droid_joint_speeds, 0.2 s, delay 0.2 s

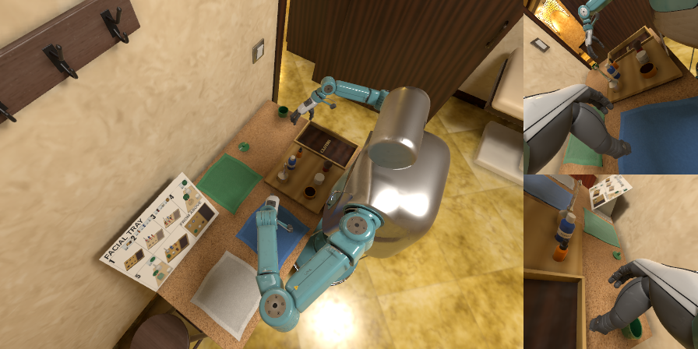R joints 11 55 -9 105 75 -65 -31, 430 -337 121, -1 0 -100, 69 72 0, 75, tips 15 2 125, 21 92 126, 4 92 125. L joints 77 75 -96 133 79 -40 -14, 330 200 163, 1 0 -100, -35 94 0, 70, tips 15 -4 125, 21 -89 126, 4 -90 125. Torso joints 367. Base. Camera 198 559 1223, 21 -41 -89, -88 -48 1

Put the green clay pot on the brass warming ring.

[0.45, -0.24, -0.13, -0.54, -0.40, 0.06, 0.39, 0.20, 0.000, -0.007, 0.000, 0.000, 0.000, 0.000, 0.000, 0.000, 0.000, 0.00, 0.00, 0.00, 0.00, 0.00, 0.00, 0.00, 0.27, 0.000, 0.000, 0.000, 0.000, 0.000, 0.000, 0.000, 0.000, 0.000, 0.000, 0.000, 0.000, 0.00]
